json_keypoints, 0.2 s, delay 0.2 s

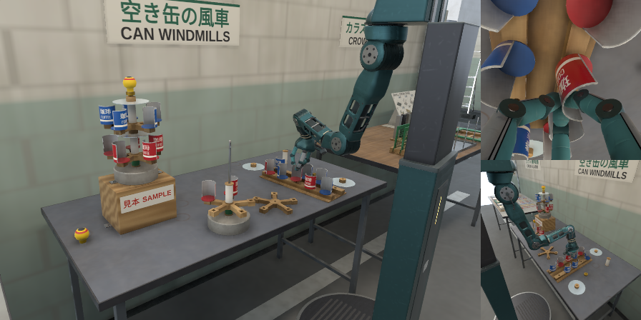R 454 -142 92, 21 16 -96, 37 90 23, 0, tips 0 -7 152, 8 5 153, -6 4 152. Base. Camera -387 1195 643, 63 -71 -32, -74 -67 2
{"arm": {"points": [428.4, -161.4, 207.2, 450.2, -151.1, 89.2, 457.6, -133.2, 93.8], "thumb": [0.0, -7.2, 152.0], "index": [8.2, 4.7, 152.8], "middle": [-6.4, 3.7, 151.6]}, "base": [0.0, 0.0, 0.000]}

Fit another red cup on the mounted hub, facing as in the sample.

{"arm": {"points": [459.4, -117.0, 264.1, 470.5, -91.6, 146.9, 472.1, -72.6, 152.9], "thumb": [0.0, 2.9, 146.2], "index": [-6.6, -3.6, 142.9], "middle": [4.4, -2.6, 144.4]}}
